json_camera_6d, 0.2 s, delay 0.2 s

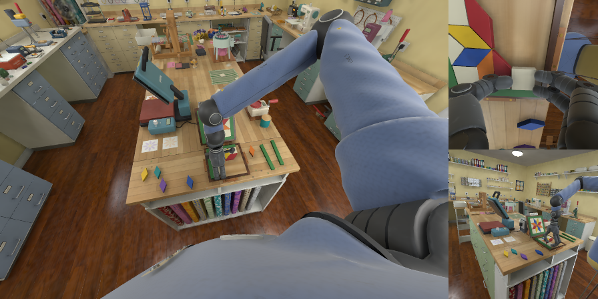R -33 105 780, 1 61 80, 20 78 -60, 36, tips 0 -30 159, 15 28 160, -15 29 160. Base. Head -12 52. Camera 711, 0 -60 -80
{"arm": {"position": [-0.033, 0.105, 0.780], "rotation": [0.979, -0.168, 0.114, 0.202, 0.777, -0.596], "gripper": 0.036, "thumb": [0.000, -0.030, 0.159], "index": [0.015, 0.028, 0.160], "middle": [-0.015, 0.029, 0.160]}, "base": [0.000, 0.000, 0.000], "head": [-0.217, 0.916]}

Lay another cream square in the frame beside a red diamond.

{"arm": {"position": [-0.036, 0.106, 0.784], "rotation": [0.979, -0.167, 0.115, 0.203, 0.778, -0.595], "gripper": 0.021, "thumb": [0.000, -0.027, 0.158], "index": [0.015, 0.026, 0.159], "middle": [-0.015, 0.027, 0.159]}, "base": [0.000, 0.000, 0.000], "head": [-0.217, 0.916]}
